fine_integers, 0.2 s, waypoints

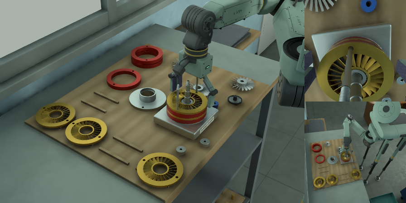R 513 50 81, 0 2 -100, -99 14 0, 120. Base. Camera 23 911 780, 48 -65 -59, -81 -59 -1
51270,4969,8107,-20580,23590,201,12000,0,0,0

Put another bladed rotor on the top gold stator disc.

51259,4828,10507,-20573,23613,196,12000,-1,-2,0
